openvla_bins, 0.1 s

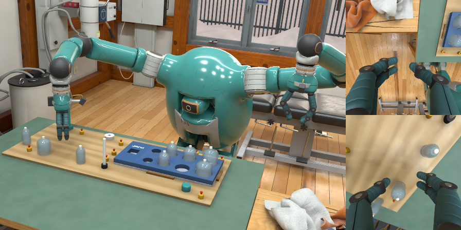R -392 60 1409, -6 93 36, 26 36 -89, 56, tips 0 -37 146, 12 36 147, -12 37 147. L 403 6 1282, -6 93 35, -92 -19 34, 24, tips 0 21 146, 12 -20 147, -12 -20 147. Base. Camera 690, 6 -93 -36

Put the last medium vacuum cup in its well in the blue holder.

113 127 129 128 128 128 115 128 128 128 128 128 128 128 128 128 128 128 128 128 128 128 50 128 128 128 128 128 128 128 128 128 128 128 128
